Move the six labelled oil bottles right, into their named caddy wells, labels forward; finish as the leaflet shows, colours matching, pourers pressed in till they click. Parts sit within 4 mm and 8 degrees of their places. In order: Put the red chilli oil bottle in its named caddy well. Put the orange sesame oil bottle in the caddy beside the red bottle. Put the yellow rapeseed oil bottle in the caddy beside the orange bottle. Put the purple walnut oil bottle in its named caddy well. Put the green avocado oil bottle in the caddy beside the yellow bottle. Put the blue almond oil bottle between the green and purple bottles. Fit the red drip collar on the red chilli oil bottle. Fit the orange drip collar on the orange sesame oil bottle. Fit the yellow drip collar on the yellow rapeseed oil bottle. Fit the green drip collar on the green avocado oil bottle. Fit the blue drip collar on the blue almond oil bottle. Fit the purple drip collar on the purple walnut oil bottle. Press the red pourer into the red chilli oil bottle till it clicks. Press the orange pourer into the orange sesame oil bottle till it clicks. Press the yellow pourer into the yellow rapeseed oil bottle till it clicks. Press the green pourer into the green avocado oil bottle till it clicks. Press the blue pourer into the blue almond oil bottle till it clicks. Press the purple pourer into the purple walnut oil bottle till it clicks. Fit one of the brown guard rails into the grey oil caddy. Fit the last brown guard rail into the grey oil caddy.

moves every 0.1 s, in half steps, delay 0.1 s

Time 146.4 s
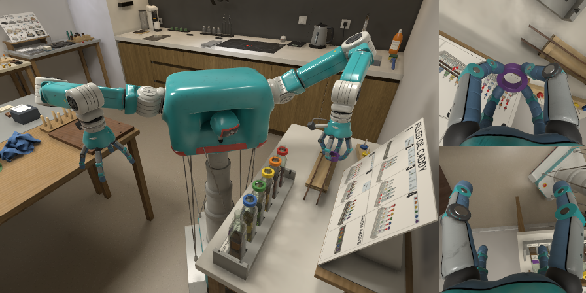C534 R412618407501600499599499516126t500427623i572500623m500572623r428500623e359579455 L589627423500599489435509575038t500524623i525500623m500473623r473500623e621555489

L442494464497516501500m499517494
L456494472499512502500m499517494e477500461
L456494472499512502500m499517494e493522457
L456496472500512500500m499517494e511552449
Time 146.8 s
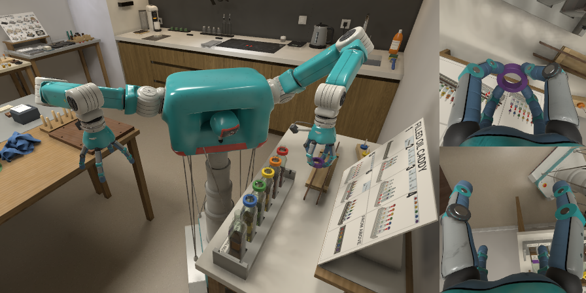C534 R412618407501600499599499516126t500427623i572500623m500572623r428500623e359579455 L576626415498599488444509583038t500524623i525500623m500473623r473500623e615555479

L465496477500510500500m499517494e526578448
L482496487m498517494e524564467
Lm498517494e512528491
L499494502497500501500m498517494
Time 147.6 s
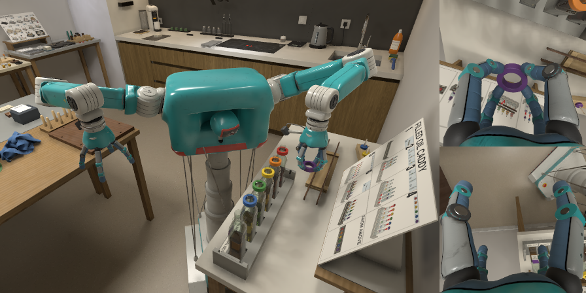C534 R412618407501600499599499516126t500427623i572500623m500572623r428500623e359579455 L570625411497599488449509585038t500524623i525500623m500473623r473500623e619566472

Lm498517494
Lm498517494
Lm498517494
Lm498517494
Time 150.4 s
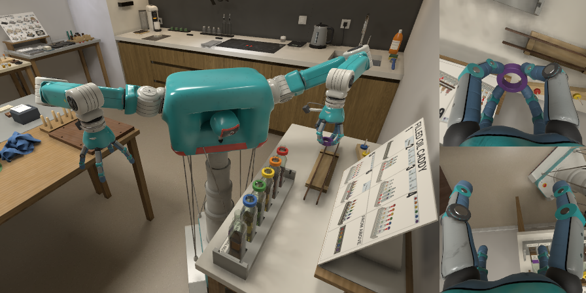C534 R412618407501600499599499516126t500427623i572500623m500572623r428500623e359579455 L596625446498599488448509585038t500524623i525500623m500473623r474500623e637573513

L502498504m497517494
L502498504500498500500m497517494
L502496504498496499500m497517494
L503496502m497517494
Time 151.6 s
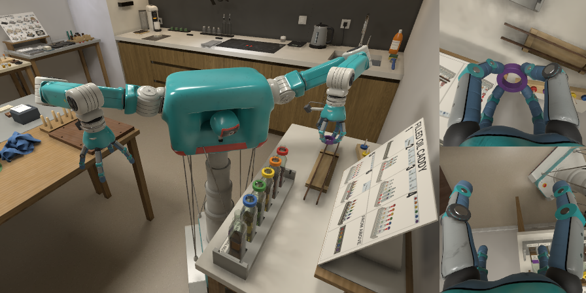C534 R412618407501600499599499516126t500427623i572500623m500572623r428500623e359579455 L598624447499599486444511582038t500524623i525500623m500473623r474500623e638575515

L499496502499498502500m497517494
L497496501m497517494r517499493
L497496501m497517494
L495494501499500502500m497517494e506504497
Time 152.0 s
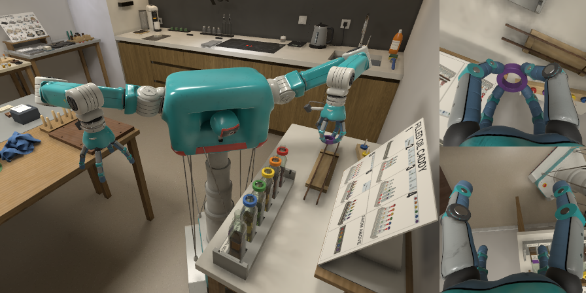C534 R412618407501600499599499516126t500427623i572500623m500572623r428500623e359579455 L597624447498599486443511581038t500524623i525500623m500473623r474500623e638575515

L495494501m497516494e509506496
L495496501499500502500m497516494e498496499
L493494500m497517494e496488500
L492496502501500503500m497517494e493484500
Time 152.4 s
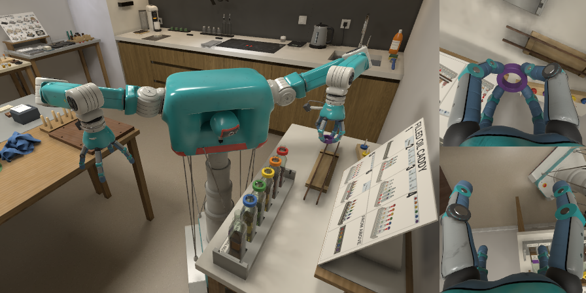C534 R412617407501600499599499516126t500427623i572500623m500572623r428500623e359579455 L596623447497599485443511581038t500524623i525500623m500473623r474500623e638574515

L490494501m497517494e517542482
L490492501501502503500m497516494e515522483
L487494499m497516494e508508479
L481492501i487499495m497517494e503496483
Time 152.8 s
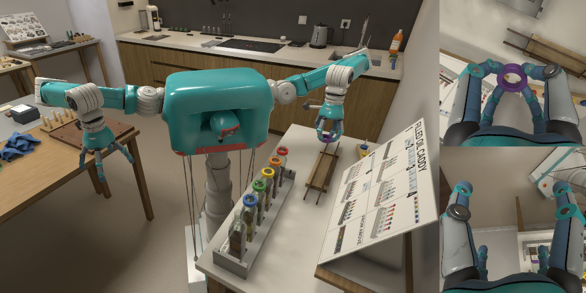C534 R413618407501600499599499516126t500427623i572500623m500572623r428500623e359579455 L595623447496599485443510581038t500524623i525500623m500473623r474500623e639577514

L478490501502504501500i487499495m497517494
L482488503i487499495m497517494
L486492504500504500500i487499495m497516494e499494490
L489494503500504500500i487499495m497516494e498494492
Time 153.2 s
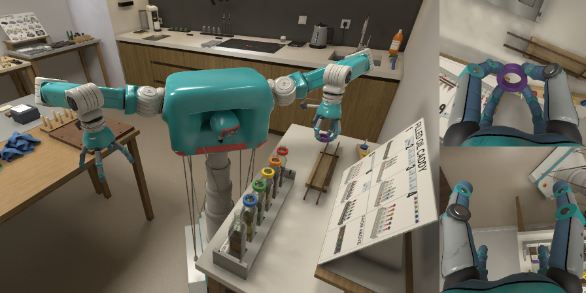C534 R412618407501600499599499516126t500427623i572500623m500572623r428500623e359579455 L592622448495599486444509583038t500524623i525500623m500473623r474500623e640576511

L491492504i487499495m497517494e498494496
L491492504501502498500i487499495m497517494e499492495
L493492505501502498500i487499495m497516494
L493494505i487499495m497516494r517499493
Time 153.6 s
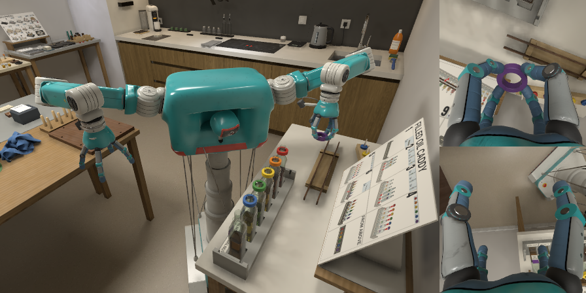C534 R412618407501600499599499516126t500427623i572500623m500572623r428500623e359579455 L590620448496599486446509584038t500524623i525500623m500473623r474500623e639575510

L493496505500502500500i487499495m497516494r517499493
L494494503501502498500i487499495m497517494
L494492503501502498500i487499495m497517494r516499493e499492497
L495494504i487499495m497516494r516499493e497492501
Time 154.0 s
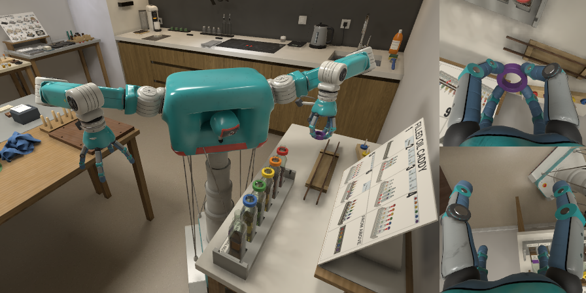C534 R412618407501600499599499516126t500427623i572500623m500572623r428500623e359579455 L588620449496599487447509585038t500524623i525500623m500473623r474500623e639574509

L495494504i487499495m497516494e497494501
L497496505501502498500i487499495m497516494r516499494e498494499
L498496503i487499495m497517494r516499494
L496496502i487499495m497517494r516499494
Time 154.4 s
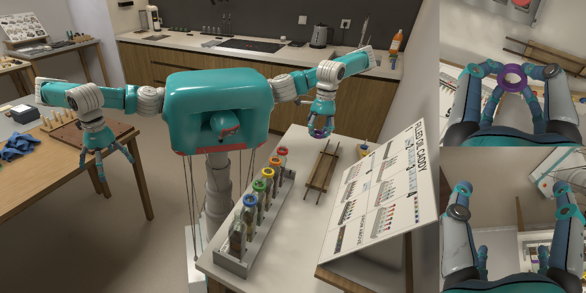C534 R412618407501600499599499516126t500427623i572500623m500572623r428500623e359579455 L587619450497599487449509585038t500524623i525500623m500473623r474500623e639573509

Li487499495m497516494
L499496502i487499495m497516494r517499493
Li487499495m497516494r517499493
Li487499495m497517494
Li487499495m497517494r516499494
Lm497516495r516499494
Li487499496m497516495r516499494
L499498502i487499495m497517494r517499493
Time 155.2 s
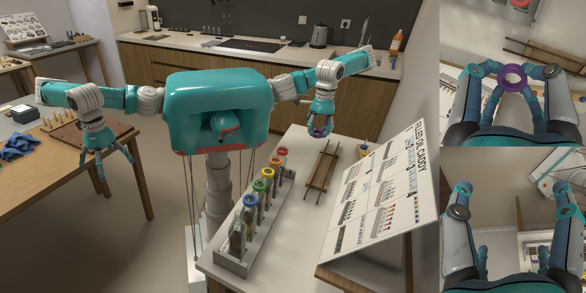C534 R412618407501600499599499516126t500427623i572500623m500572623r428500623e359579455 L587619450497599488449509585038t500524623i525500623m500473623r474500623e639573509

L493498496i487499495m497517494r517499493
L484496488i487499495m497517494r517499493
L468496472i487499495m497517494r517499494
L451496453500502500500i487499495m497517494r517499494e484476416
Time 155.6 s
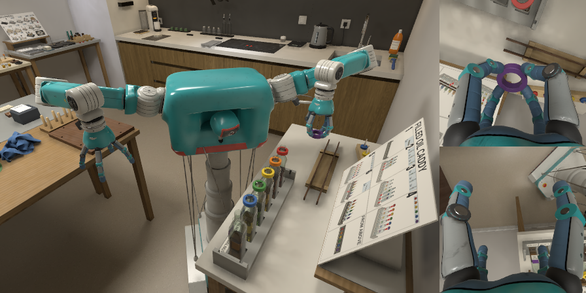C534 R412618407501600499599499516126t500427623i572500623m500572623r428500623e359579455 L584619448497599488449509585038t500524623i525500623m500473623r474500623e638571502

L432496435501506498500i487499495m497517494r517499494e472468389
L418496422500508500500i487499495m497517494r517499493
L411500415500510500500i487499495m497517494r517499493
L409502414500510500500i487499495m497517494r517499493
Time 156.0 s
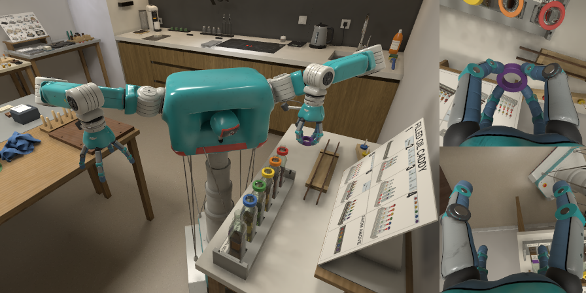C534 R412618407501600499599499516126t500427623i572500623m500572623r428500623e359579455 L569619433497599489452509588038t500524623i525500623m500473623r474500623e629566476

L407502413498512499500i487499495m497517494r516499493e426488389
L408504411497512501500i487499495m497517494r516499493
L411508411497514501500i487499495m497517494r516499494
L413514412499514502500i487499495m497517494r516499494
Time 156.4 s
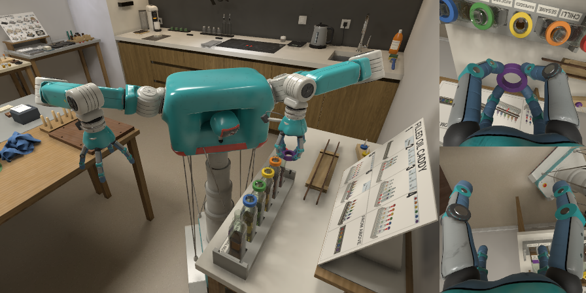C534 R412618407501600499599499516126t500427623i572500623m500572623r428500623e359579455 L549620413496599489460509591038t500524623i525500623m500473623r474500623e612565453

L414518410500512500500i487499495m497517494r516499494
L414522410500512500500i487499495m497517494r517499493
L415528411497512501500i487499495m497517494r517499493e400526441
L419534413497510501500i487499495m497517494r516499494
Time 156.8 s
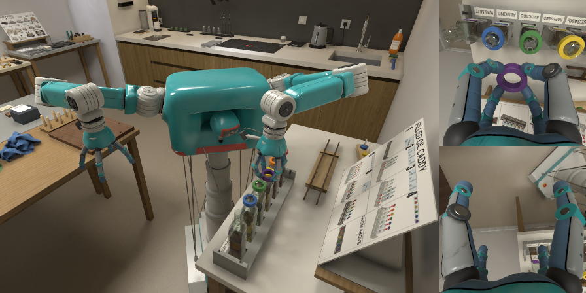C534 R412618407501600499599499516126t500427623i572500623m500572623r428500623e359579455 L530625393495599490469508595038t500524623i525500623m500473623r474500623e590571437

L426532424497508501500i487499495m497517494r516499494
L437532438i487499495m497517494r516499494
L455522455i487499495m497517493r516499493
L472514472499502502500i487499495m497517493r516499493
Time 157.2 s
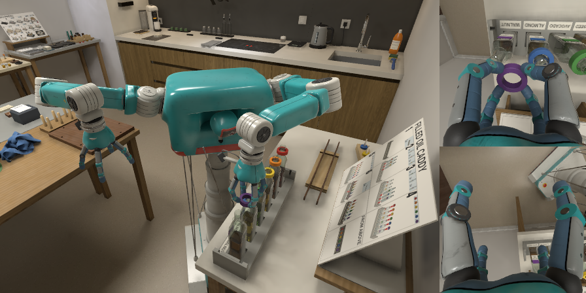C534 R412618407501600499599499516126t500427623i572500623m500572623r428500623e359579455 L515633378495599490474509596038t500524623i525500623m500473623r474500623e571578430

L486506487i487499495m497517494r516499494
Li487499495m497516494r516499494
L502496501498500499500i487499495m497516494r516499494
L502496501i487499495m497516494r517499493
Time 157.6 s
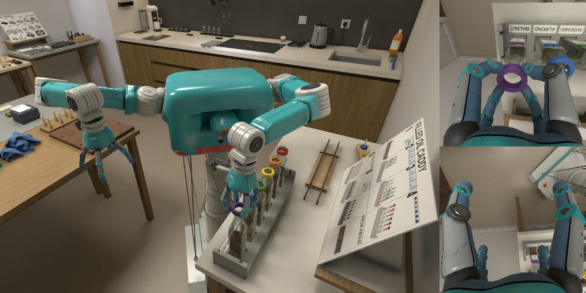C534 R412618407501600499599499516126t500427623i572500623m500572623r428500623e359579455 L512634375494599490474509596038t500524623i525500623m500473623r474500623e569579430

Li487499495m497516494r517499493
L497498501i487499495m497516494r516499494
L496498500i487499495m497516494r516499494
L496502500i487499495m497516494r516499494
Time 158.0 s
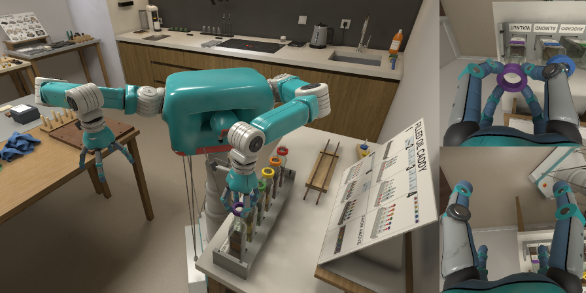C534 R412618407501600499599499516126t500427623i572500623m500572623r428500623e359579455 L512634375495599489474509596038t500524623i525500623m500473623r474500623e568579430

L499508502i487499495m497516494r517499493
L501516503i487499495m497516494r517499493
L501522503i487499495m497516494r516499494
L499524502i487499495m497516494r516499494
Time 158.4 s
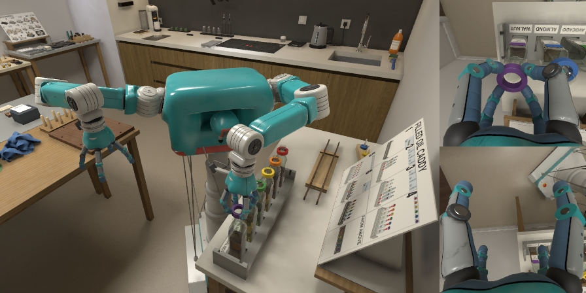C534 R412618407501600499599499516126t500427623i572500623m500572623r428500623e359579455 L512637375495599489474509596038t500524623i525500623m500473623r474500623e568581429

L499526502i487499495m497516494r516499494
L501522503i487499495m497516494r516499494
L501514503i487499495m497516494r516499494
L500506500i487499495m497516494r516499494
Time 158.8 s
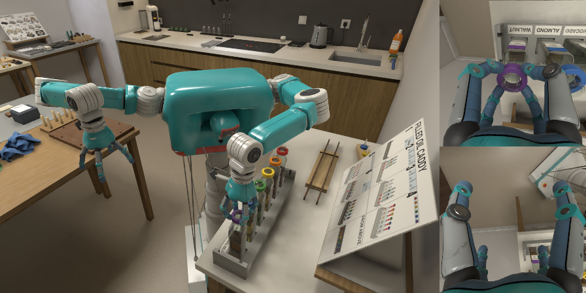C534 R412618407501600499599499516126t500427623i572500623m500572623r428500623e359579455 L512643375495599489474509596038t500524623i525500623m500473623r474500623e569584429

Li487499495m497516494r516499494
Li487499495m497516494r516499494
Li487499495m497516494r516499494
Lt500489496i488499496m497515495r515499495
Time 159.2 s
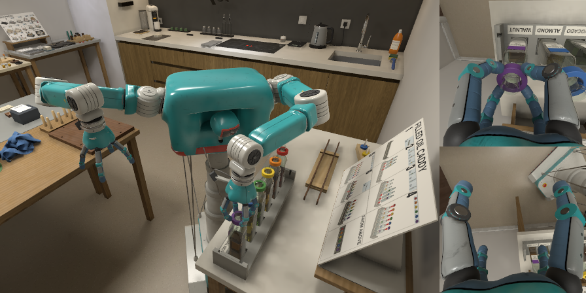C534 R412618407501600499599499516126t500427623i572500623m500572623r428500623e359579455 L512643375494599489474509596038t500524623i525500623m500473623r474500623e569584429

Lt500495498i495500498m499507498r507500498
L501494503t500501500i501500500m500499500r499500500
L501492503t500502500i502500500m500498500r498500500
L499490502t500503500i503500500m500497500r497500500
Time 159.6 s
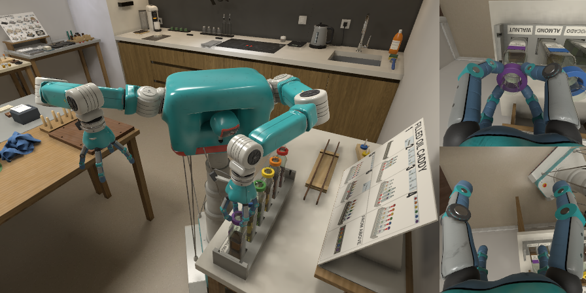C534 R412618407501600499599499516126t500427623i572500623m500572623r428500623e359579455 L512643375495599489474509596041t500525623i526500623m500471624r472500623e569584429

L499482502t500504500i504500500m500497500r497500500
L499472502t500510500i509500500m500492500r491500500
L502448501t500512500i511500500m500491500r490500500
L505422503r492500500
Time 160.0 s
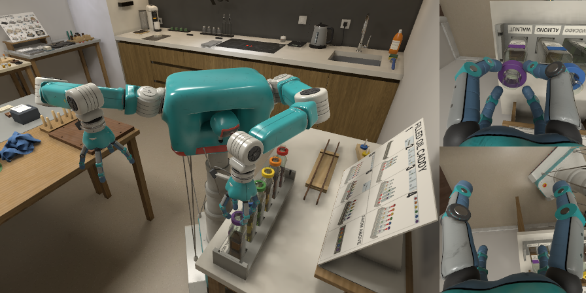C534 R412618407501600499599499516126t500427623i572500623m500572623r428500623e359579455 L512639375495599489474509596053t500532623i532500623m500466624r467500623e569581429

L523410516500494500500
L550414534503488499500
L576428549503480499500
L594448562503470499500e599450541
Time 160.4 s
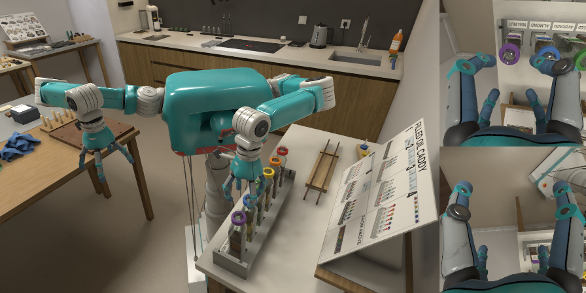C534 R412618407501600499599499516126t500427623i572500623m500572623r428500623e359579455 L519621380495599490468508594065t500539623i539500623m500461624r461500623e579571434

L602470567503464499500
L605490571504460498500
L606508569504460498500
L606520569504460500500
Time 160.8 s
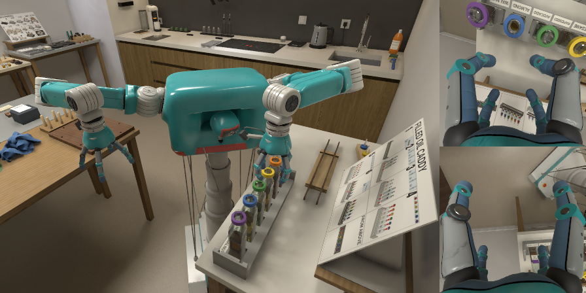C534 R412618407501600499599499516126t500427623i572500623m500572623r428500623e359579455 L541616394499600490444508583066t500539623i539500623m500461624r461500623e602565446

L604526568504460500500
L604528568504460500500
L605530566503462499500e578508580
L605532566503464499500e572510586
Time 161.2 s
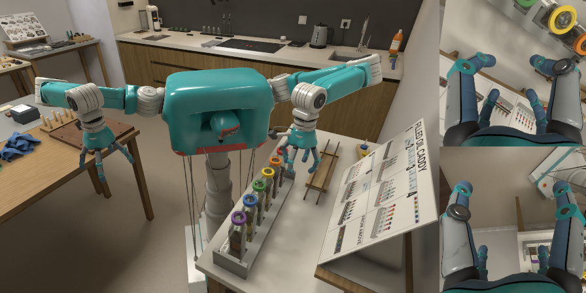C534 R412618407501600499599499516126t500427623i572500623m500572623r428500623e359579455 L564622408501600492422505562066t500539623i539500623m500461624r461500623e621566462

L595530563503472499500e561516582
L583528556503484499500e550518578
L562520541502492501500
L538512527
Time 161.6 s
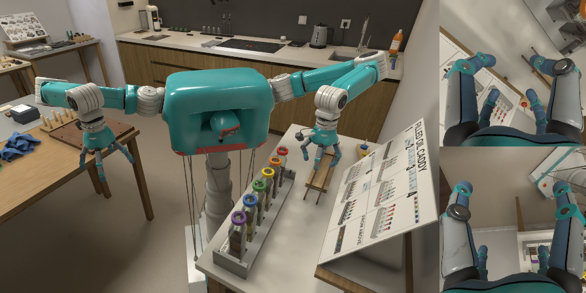C534 R412618407501600499599499516126t500427623i572500623m500572623r428500623e359579455 L584629421502600494412505548066t500539623i539500623m500461624r461500623e632570479

L520506514
L506500506501500498500
hold
hold
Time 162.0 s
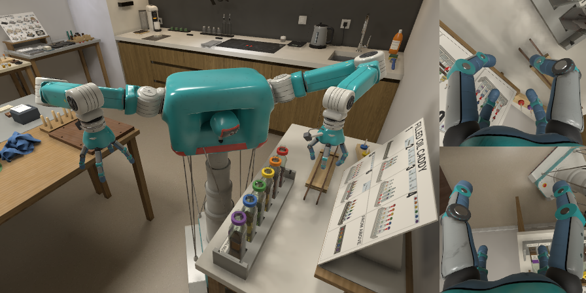C534 R412618407501600499599499516126t500427623i572500623m500572623r428500623e359579455 L588631423502600495412505547066t500539623i539500623m500461624r461500623e634571481

hold
B500500502
B500500508
B500500516
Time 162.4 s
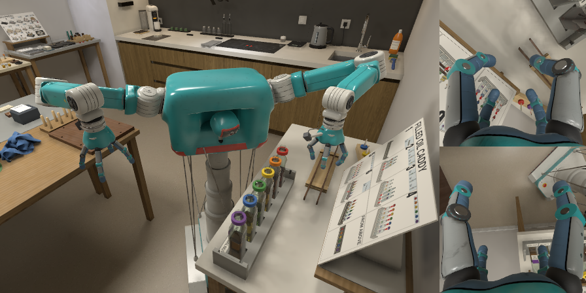C534 R413618406501600499599499517126t500427623i572500623m500572623r428500623e359579454 L588631424502600495412505547066t500539623i539500623m500461624r461500623e634571482

B500500525
R501496503 B500501532
L501498503 B500502538
B500503544
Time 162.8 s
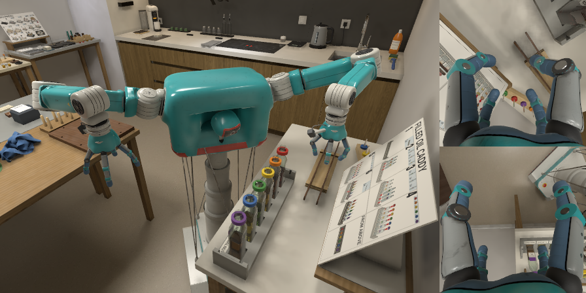C534 R421618400501600499597499525126t500427623i572500623m500572623r428500623e363579442 L594630432503600495408505539066t500539623i539500623m500461624r461500623e634571494

B500504551
R502498501 L500498503 B500505557
B500507562
B500508565
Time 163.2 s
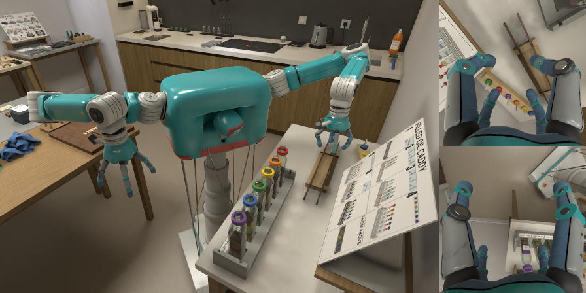C534 R438618388501600500591499541126t500427623i572500623m500572623r428500623e374579421 L603631449504600495403505523066t500539623i539500623m500461624r461500623e633571516

B500510570
R500498500 B500512572
L501498502 B500515574
B499517575
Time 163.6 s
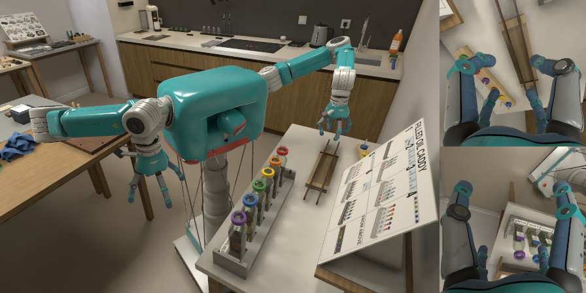C534 R464618377501600500580499560126t500427623i572500623m500572623r428500623e395579394 L612631473505600496400505501066t500539623i539500623m500461624r461500623e625571545

B499519577
L498496501 B499522578
B499524576
B498527574
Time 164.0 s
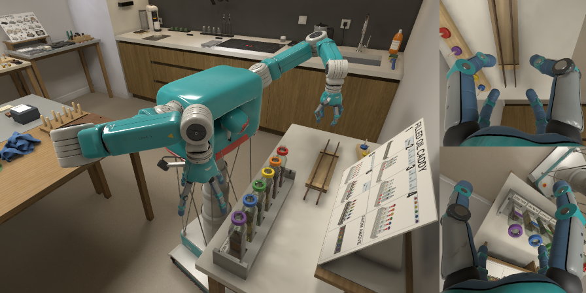C534 R495618371501600500563499578126t500427623i572500623m500572623r428500623e424579371 L615631500505600497403505477066t500539623i539500623m500461624r461500623e610571574

B497529576
R499498502 B498532573
B498535569
L500498502 B498537567
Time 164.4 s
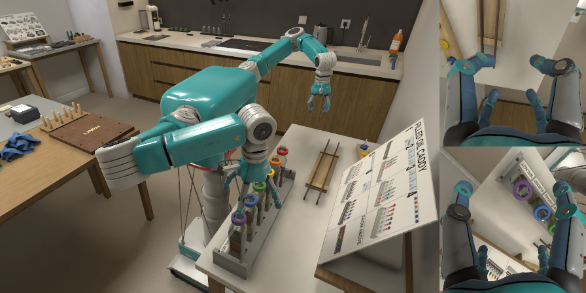C534 R527618373501600500541499591126t500427623i572500623m500572623r428500623e458579355 L611631527506600499412505453066t500539623i539500623m500461624r461500623e588571598

B498540561
B498542560
B499544565
B501546569
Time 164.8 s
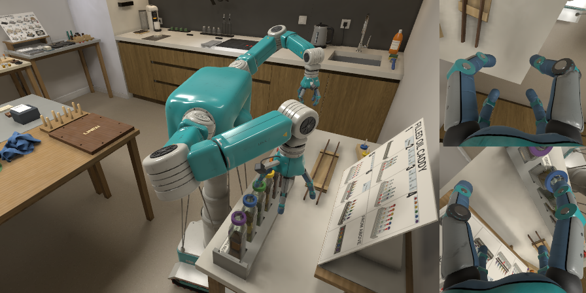C534 R546618378501600501526499597126t500427623i572500623m500572623r428500623e481579349 L604631545506600500421505439066t500539623i539500623m500461624r461500623e570571610

B504547565
B507549546
B507550523
R495498495 L500496494 B506551512
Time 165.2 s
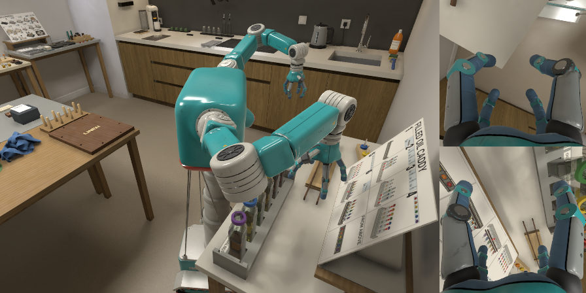C534 R570618390500600501507499600126t500427623i572500623m500572623r428500623e511579348 L594631564506600501434504425066t500539623i539500623m500461624r461500623e548571622

B505552511
B504552511
B504553506
B502553504
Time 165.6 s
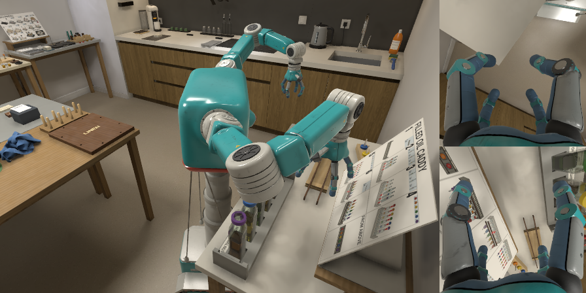C534 R574618392501600501503499600126t500427623i572500623m500572623r428500623e517579348 L593631567506600501437505423066t500539623i539500623m500461624r461500623e544571623

B494554499
R494496498 B478552508
B463549525
B456548525
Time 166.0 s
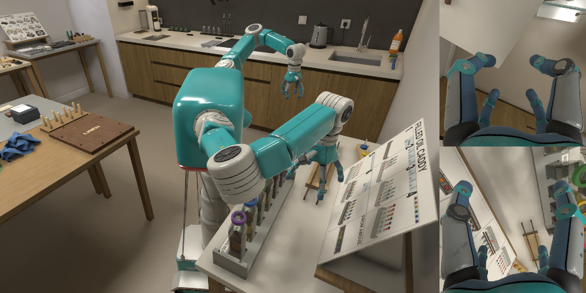C534 R560618389501600501508499600126t500427623i572500623m500572623r428500623e500579349 L586631563505600501433504426066t500539623i539500623m500461624r461500623e540571622

B456548525
R504500499 B463547525
B476547525
L504500501 B491547524
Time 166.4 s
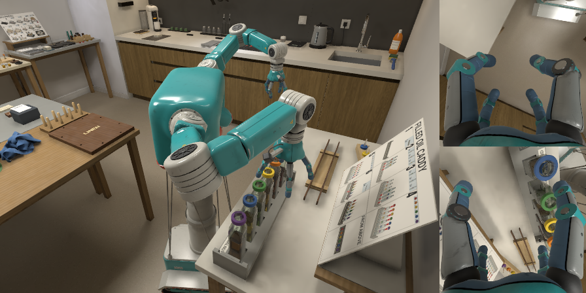C534 R543617391501600501508499600126t500427623i572500623m500572623r428500623e484579350 L569630565506600501433505426066t500539623i539500623m500461624r461500623e524571623

B500547519
B502546500
L501498498 B502546475
R487496494 B502545471
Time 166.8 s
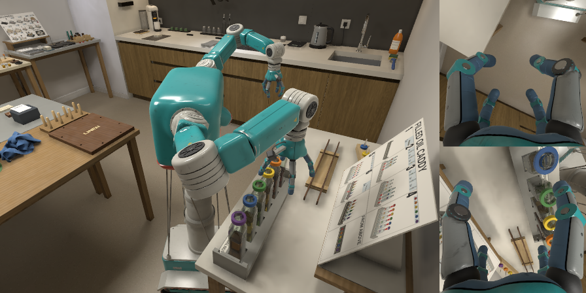C534 R542618391501600500509499600126t500427623i572500623m500572623r428500623e482579351 L571631565506600501432504427066t500539623i539500623m500461624r461500623e525571623

L496496499 B501543473
B502543457
R499498498 B502542450
B502541445
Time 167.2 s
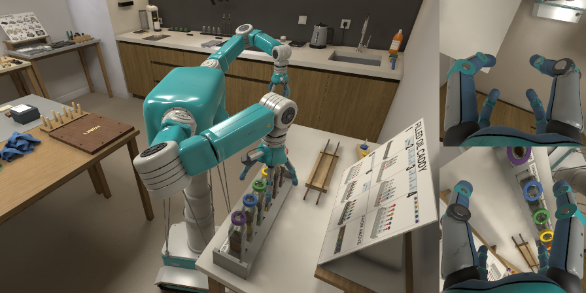C534 R528618384501600501521499598126t500427623i572500623m500572623r428500623e464579352 L577631553506600500424505435066t500539623i539500623m500461624r461500623e539571617

L498498498 B502539441
B502537440
R500498498 B502535433
R498498498 B502534429
